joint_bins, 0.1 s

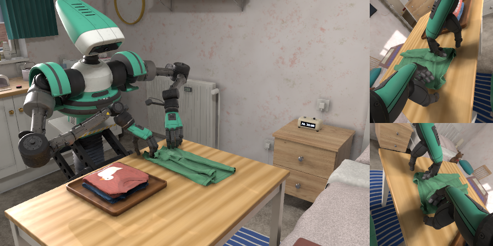R joints 59 39 -69 136 33 -81 46, 377 11 24, 0 0 -100, 78 63 0, 38, tips 15 20 125, 21 73 125, 4 73 125, -13 73 122, -27 76 109. L joints 66 78 -70 139 60 -50 22, 396 143 24, 0 -1 -100, -72 70 0, 38, tips 15 -21 124, 21 -74 126, 4 -73 126, -13 -74 121, -28 -76 109. Torso joints 171. Base. Camera 1339 -851 604, -61 71 -33, 76 65 -2

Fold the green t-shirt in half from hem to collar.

127 128 127 127 127 129 128 101 128 128 128 128 128 128 128 128 128 128 128 128 128 128 128 127 128 128 127 127 129 128 100 128 128 128 128 128 128 128 128 128 128 128 128 128 128 128 128 128 128 128
